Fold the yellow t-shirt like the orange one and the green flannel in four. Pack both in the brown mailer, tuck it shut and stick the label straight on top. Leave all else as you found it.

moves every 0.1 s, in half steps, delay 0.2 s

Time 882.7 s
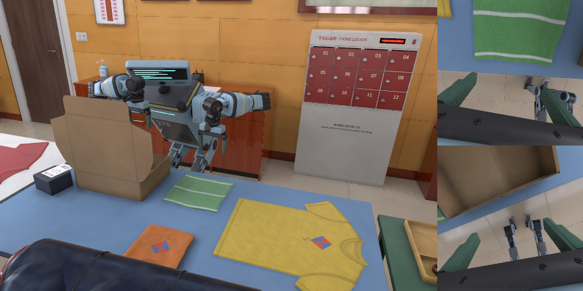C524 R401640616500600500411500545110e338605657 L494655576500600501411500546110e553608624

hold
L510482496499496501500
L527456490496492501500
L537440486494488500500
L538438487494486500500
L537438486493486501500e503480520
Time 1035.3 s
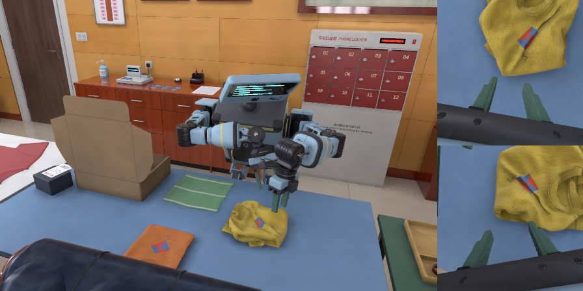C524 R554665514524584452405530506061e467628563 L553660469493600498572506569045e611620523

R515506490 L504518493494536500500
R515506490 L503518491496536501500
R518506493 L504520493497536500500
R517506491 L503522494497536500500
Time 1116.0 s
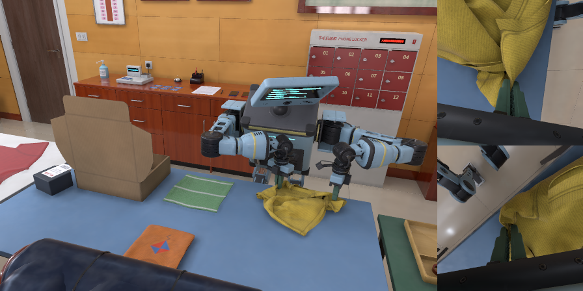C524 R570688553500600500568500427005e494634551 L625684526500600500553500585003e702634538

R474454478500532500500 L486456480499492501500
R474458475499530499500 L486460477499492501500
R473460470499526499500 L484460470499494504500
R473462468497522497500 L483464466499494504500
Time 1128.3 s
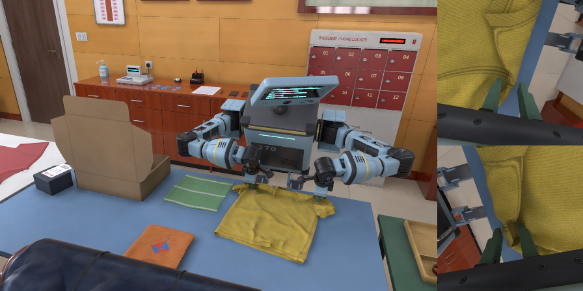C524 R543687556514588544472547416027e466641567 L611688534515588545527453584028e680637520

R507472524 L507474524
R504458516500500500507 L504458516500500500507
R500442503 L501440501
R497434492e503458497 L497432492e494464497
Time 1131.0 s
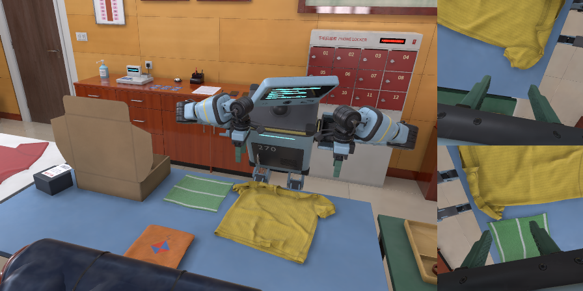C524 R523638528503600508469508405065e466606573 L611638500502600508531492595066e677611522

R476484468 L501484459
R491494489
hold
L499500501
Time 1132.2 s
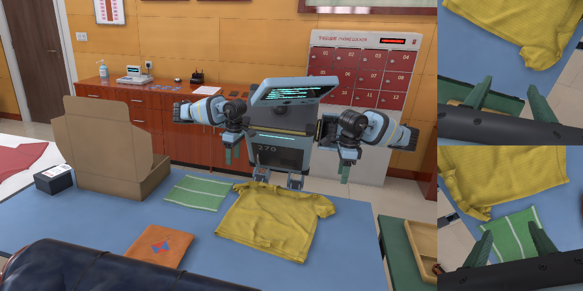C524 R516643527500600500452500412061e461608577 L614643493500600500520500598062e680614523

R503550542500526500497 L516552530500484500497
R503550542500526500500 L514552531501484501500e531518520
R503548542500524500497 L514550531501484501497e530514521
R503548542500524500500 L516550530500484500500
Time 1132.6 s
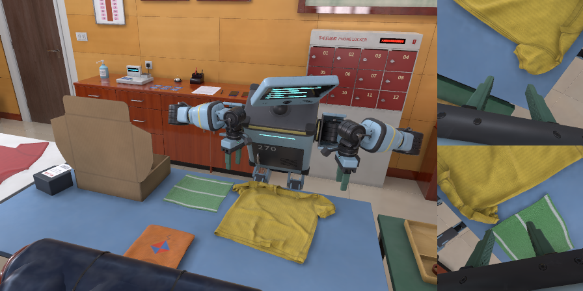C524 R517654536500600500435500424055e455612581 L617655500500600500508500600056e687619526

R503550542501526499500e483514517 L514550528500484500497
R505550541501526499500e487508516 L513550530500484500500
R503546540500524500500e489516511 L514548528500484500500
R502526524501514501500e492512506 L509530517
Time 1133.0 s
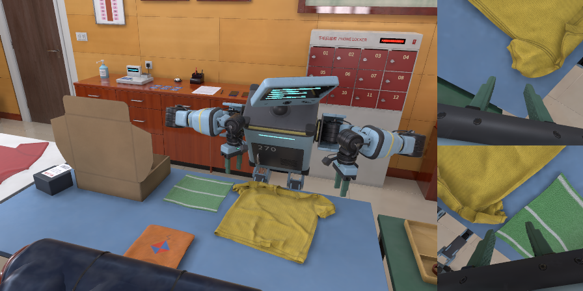C524 R518665546500600500422500438052e451616585 L620666507500600500496500600050e693623530

R501508507500504500497
L500502500
hold
R500498500
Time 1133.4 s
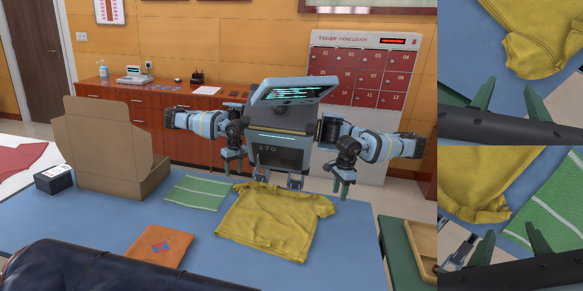C524 R519671551500600500415500447051e450618587 L622673511500600500489500599050e696626533

hold
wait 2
R504518501500504500497 L499518501500500500497
R510536501500508500493 L496536501500500500494
R513544501500510500500 L494542503
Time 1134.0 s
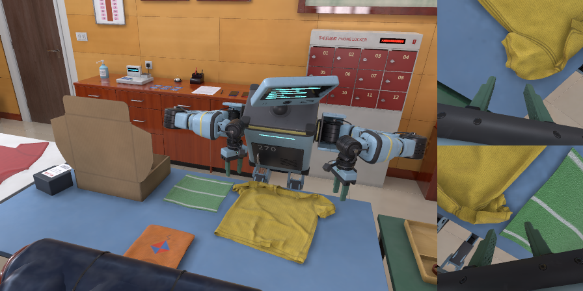C524 R519671551500600500415500447049e450618587 L622673511500600500489500599050e696626533

R511542500500510500497 L492542503500502500497
R510542501500508500500 L493542504
R511542503500508500496 L494540503500500500497
R513540501500510500500 L494540503500500500500
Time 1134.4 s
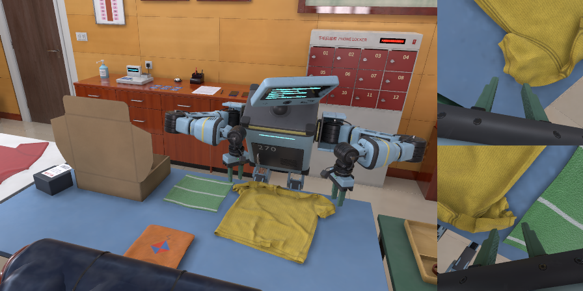C524 R521681552500600500411500454039e451623583 L621682511500600500489500599041e695629532

R510538501500508500500e510514487 L494540503500502500500
R507524501500504500500 L496524501
hold
hold
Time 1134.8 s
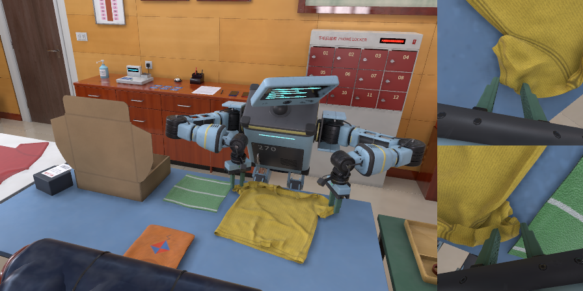C524 R523689552500600500409500459035e452626581 L620690512500600500490500599038e695632531

hold
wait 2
R500502500 L500504500
R500504500 L500506500
R500506500 L500506500
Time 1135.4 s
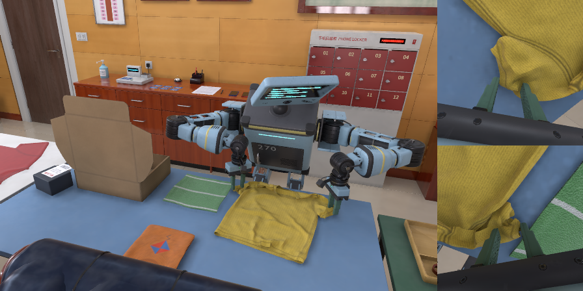C524 R524690552500600500409500459035e452626581 L620691512500600500490500600038e694632531

R500506500 L500504500
R500504500 L500504500
R500504500 L500506500
R500504500 L500506500
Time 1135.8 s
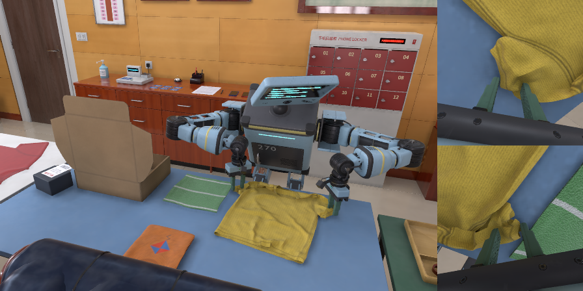C524 R524691552500600500409500459035e452627580 L620692512500600500490500600038e694632531

R499504499500500500491 L500506500500500500490
L501506499500500500490
hold
R500504500500500500503 L501504499500500500504
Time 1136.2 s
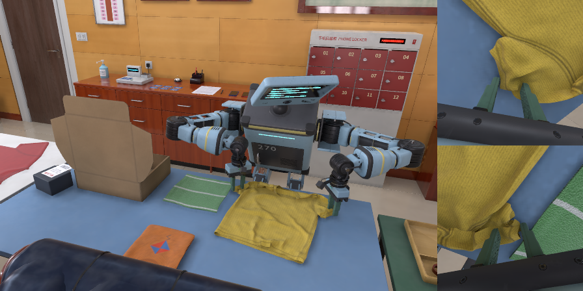C524 R524691552500600500409500459031e452627580 L620693512500600500490500600031e694632531

hold
hold
R500504500500500500491 L500506500500500500490
L500506500500500500490
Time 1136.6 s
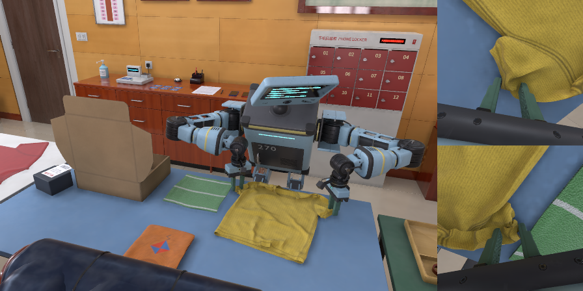C524 R524692552500600500409500459029e452628581 L620693512500600500490500600032e695633531

hold
R500504500501500501503 L501504499499500499504
R500504500501500501496 L501504499499500499497
hold
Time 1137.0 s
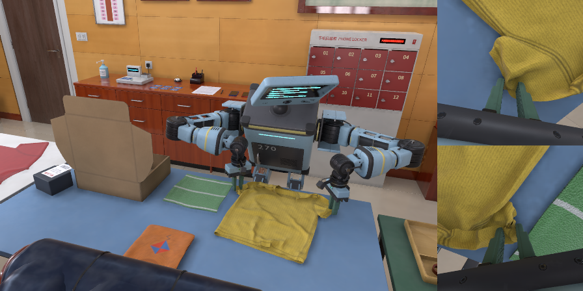C524 R524692552500600500409500459020e452628580 L620693512500600500490500600026e695633531

hold
hold
R499504499500500500493 L500506500500500500492
hold
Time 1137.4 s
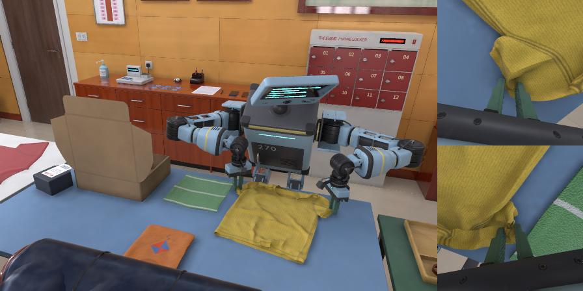C524 R524692552500600500409500459017e452628580 L620693512500600500490500600019e695633531

R499506499
L500504497
R499504499500502500495 L501504499501500499494
R499504499500502500495 L501504499500500500494
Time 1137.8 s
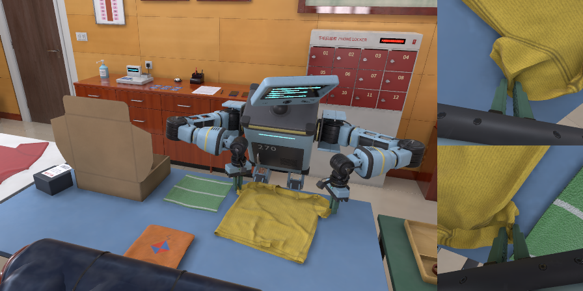C524 R524692552500600500409500459010e452628580 L620693512500600500490500600012e695633531

hold
L500506500
hold
R500504500500500500490 L500504500500500497490
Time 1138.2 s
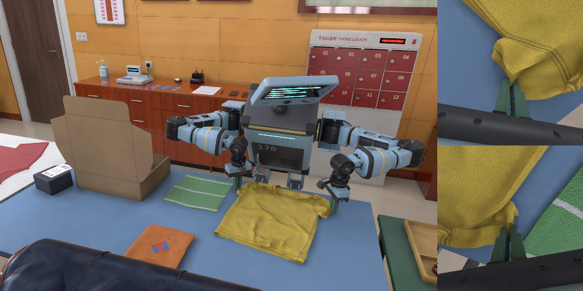C524 R524692552500600500408500460004e452628581 L620693512499600500490500600005e695633531

hold
L500506497500500500500
hold
L500504500
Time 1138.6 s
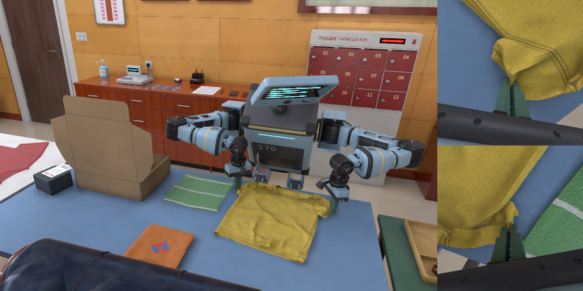C524 R524692552500600500408500460004e452628581 L620693512500600500490500600004e694633531

hold
hold
R501492504501504501500 L503492500500494500500
R501480507501508501500 L504480499500486500500
R503474508499508501500 L507474499500484500500
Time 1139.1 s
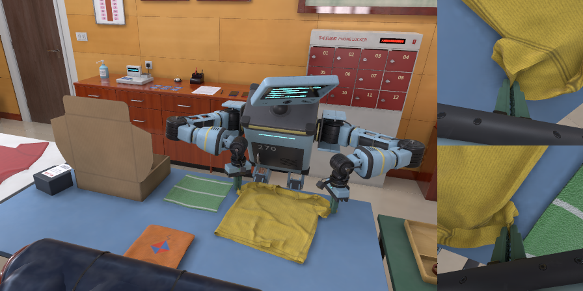C524 R524691552500600500408500460004e452628581 L620693512500600500489500599004e695633531

R503476511500510500500 L510474499500484500500
R504480513500510500500 L511478500500484500500
R504484513500510500500 L511484500500482500500
R503488514501516501500 L514490500500480500500
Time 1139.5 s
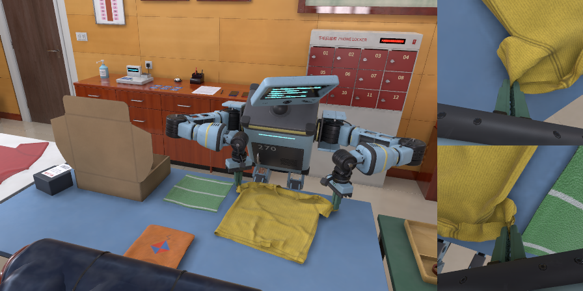C524 R524686555500600500405500468004e452625581 L622687512500600500476500597004e696631533

R503492517501520501500 L517494500500478500500
R504496518500522500500 L520494500500478500500
R506496520500524500500 L521496501500476500500
R506496523500524500500 L524498501500476500500
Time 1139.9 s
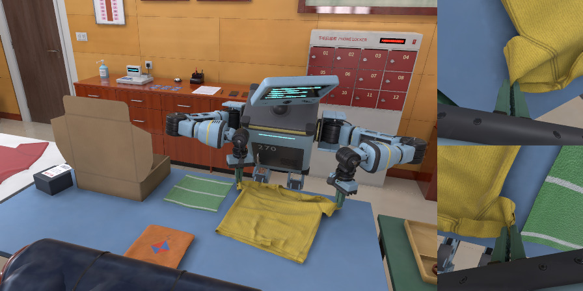C524 R525684558499600501402499479003e452623581 L625685512500600500463500593004e698631534

R504498521500522500500 L525498503501478499500
R503500514500514500500 L516500501501486499500
R501500504
hold
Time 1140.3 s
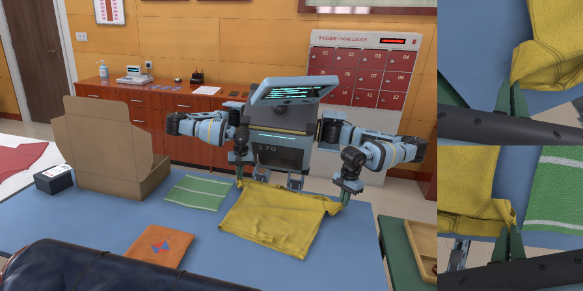C524 R526683562500600500400500496003e452623582 L630684512500600500448500585004e702631538

L500500500
hold
hold
hold
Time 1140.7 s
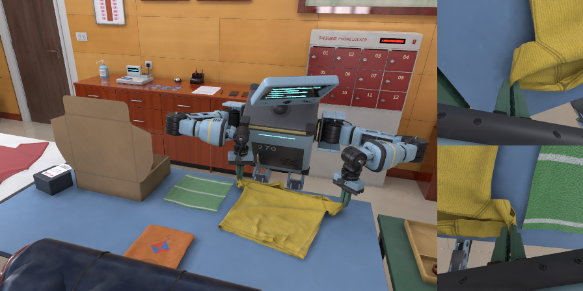C524 R526683562500600501400500496003e452623582 L630684512500600500447500585004e702631539

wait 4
R499514493 L500514497500490500500
R499528487 L503528494500482500500
R500532489e504512493 L506532494500486500500
R500530492500502500520 L504528496
R500516494 L501518499
